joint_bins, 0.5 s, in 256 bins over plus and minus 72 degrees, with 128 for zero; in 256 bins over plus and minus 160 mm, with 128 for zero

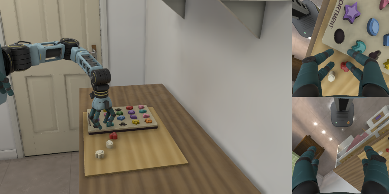R joints 119 28 -80 120 125 -97 6, 283 -37 1220, 0 0 -100, 0 100 0, 112, tips 19 -66 131, 19 66 131, -19 66 131, -19 -66 131. L joints 91 93 -105 119 -97 78 96, 359 403 963, -1 0 -100, 36 93 0, 31, tips 19 24 131, 19 -24 131, -19 -23 131, -19 23 131. Torso joints 773. Base. Camera 1051 -463 1513, -45 82 -36, 87 48 2

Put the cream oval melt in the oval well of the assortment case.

128 128 128 128 128 128 128 255 128 128 128 128 128 128 128 128 128 128 128 128 131 90 124 103 135 124 120 72 128 128 128 128 128 128 128 128 128 128 128 128 128 128 128 128
